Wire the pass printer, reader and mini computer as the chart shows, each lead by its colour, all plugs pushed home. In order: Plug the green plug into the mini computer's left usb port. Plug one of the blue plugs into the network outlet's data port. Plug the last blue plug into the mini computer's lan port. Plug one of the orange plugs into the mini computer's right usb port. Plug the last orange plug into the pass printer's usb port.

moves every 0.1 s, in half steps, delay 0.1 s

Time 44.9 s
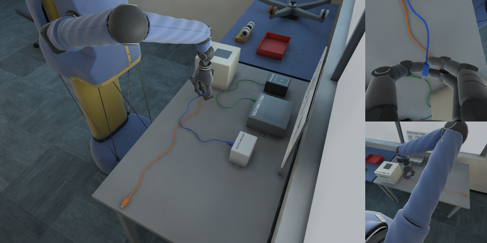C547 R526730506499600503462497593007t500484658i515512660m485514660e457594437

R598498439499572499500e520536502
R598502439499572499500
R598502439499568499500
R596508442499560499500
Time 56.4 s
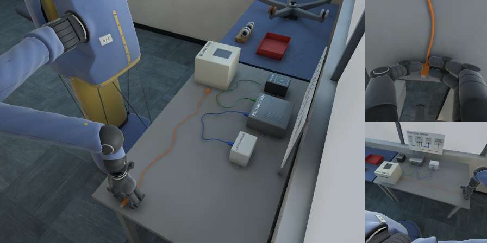C547 R440745368500600494590497456012t500481657i515514659m485516660e338628384

R497506503
Ri500497501
Rt500502501i500500501m500498500
Rt500506498i500497499m500494498
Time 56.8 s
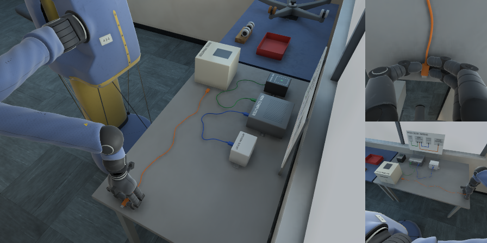C547 R441745368500600494590497456012t500480657i515511659m485517660e338628384

Rt500511496i500494497m500491496
Rt500512495i500492496m500490495
R497506503i500492497
hold
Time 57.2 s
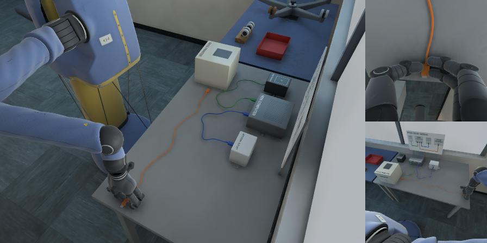C547 R440745368500600494590497456008t500482657i515511658m485515659e338629384

Rt500511495
Ri500491497
hold
R499486501
R499468501
R501450496t500512494m500489495
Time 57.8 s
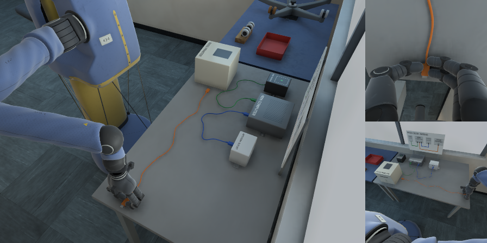C547 R440745368500600494590498456008t500483657i515510659m485515659e338628384

R502440486500496500500
R509432461500488500500e509478503
R515424432499482501500e520472502
R523428426499478501500i500490495e528470502
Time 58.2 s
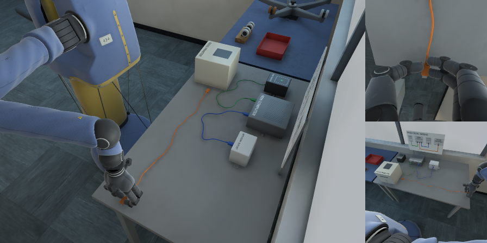C547 R441734364501600495592497460007t500483658i515510659m485515660e337625385

R528444447499478501500e537470502
R543454477499474501500e550452505
R564456502497468500500e562450506
R586456528497462500500e575454507
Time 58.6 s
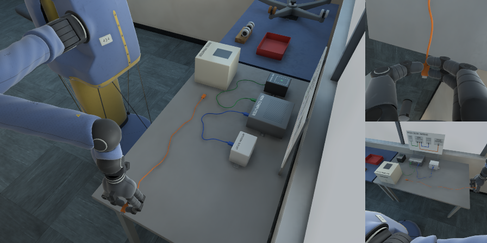C547 R449721352501600495598497479007t500483658i515510659m485515660e348614386

R598464550500458500500
R604468567500458500500
R602474576500460500500e587478510
R602476579499462499500e588474514
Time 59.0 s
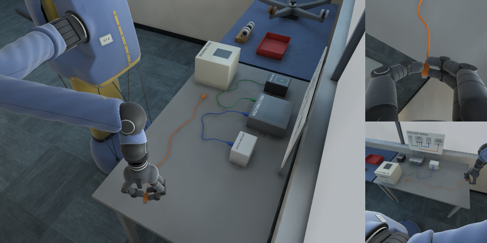C547 R467715360503600495600498505007t500483658i515510659m485515660e361608387

R603478580499460499500e590474518
R600480583500462500500e591480519
R596482584501464499500e590486521
R594484587501466499500e587488524
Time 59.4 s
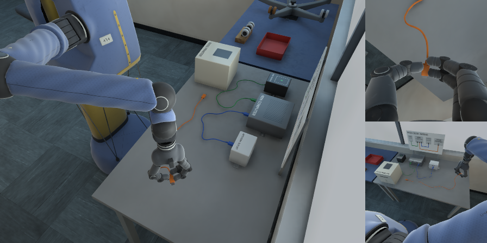C547 R491710378504600495593498536007t500483658i515510659m485515660e384601392

R589490592501466499500e587490527
R585496599500468500500e589494528
R580502605500472500500e587498530
R574508608500476500500e583502531
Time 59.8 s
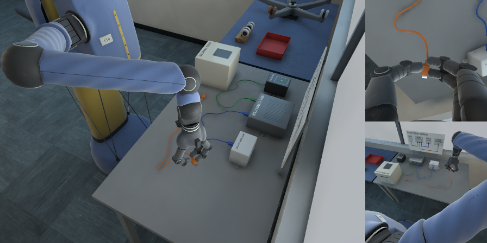C547 R508709394505600496584498554007t500483658i515510659m485515660e398599396

R569512611501478501500e582506533
R562516612501482501500e579510533
R558520614500484500500e576508536
R556522616500484500500e576510538
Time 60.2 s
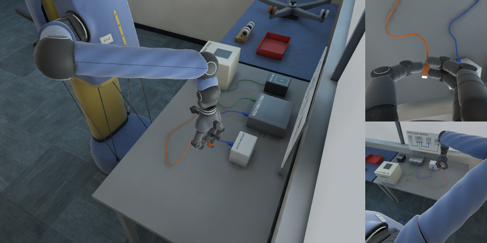C547 R525712419504600497573499568007t500483658i515510659m485515660e420598406

R556522618500484500500e581514543
R556522618501484501500e582516547
R556522616501484501500e581516551
R556524616501484501500e583518555
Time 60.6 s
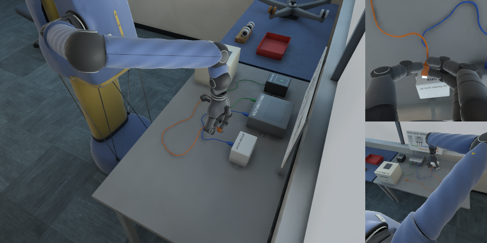C547 R536717439503600497566500575007t500483658i515510659m485515660e433599413

R555522617500484500500e581518559
R555520617500484500500e580520564
R556522616500484500500e579524568
R556524616500484500500e579526574
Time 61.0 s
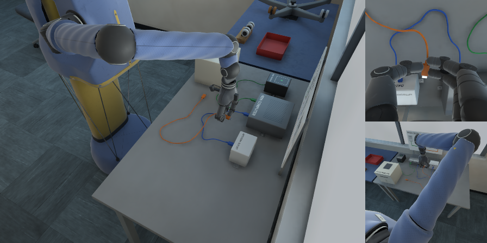C547 R548722463502600498557500582007t500483658i515510659m485515660e451602426

R559524615500486500500e578524581
R560526608500486500500e575522587
R563528600500486500500
R554524575500488500500
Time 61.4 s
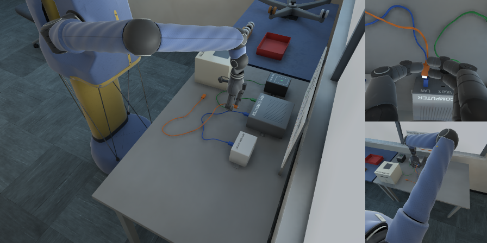C547 R561728486501600498548501588007t500483658i515510659m485515660e467606443

R534516540
R527512506
R532514489
R535512483
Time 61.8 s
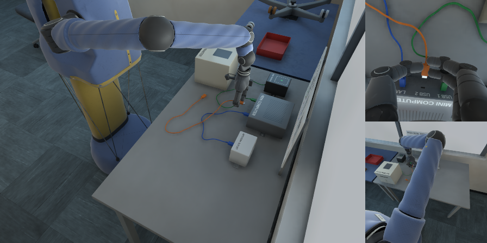C547 R570732495501600498543501590007t500483658i515510659m485515660e476610453

R525506488
R515500495
R510498498
R507496498
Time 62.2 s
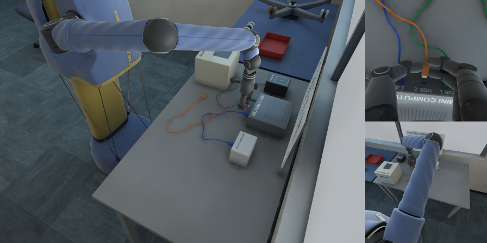C547 R576734492501600499543501590007t500483658i515510659m485515660e478613456

R504498498
hold
hold
hold
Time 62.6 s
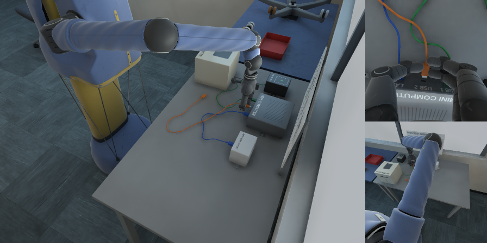C547 R577734491501600498543501590007t500483658i515510660m485515660e479613456

hold
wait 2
R504498501500500503500
R507498498502502504500
R510498498
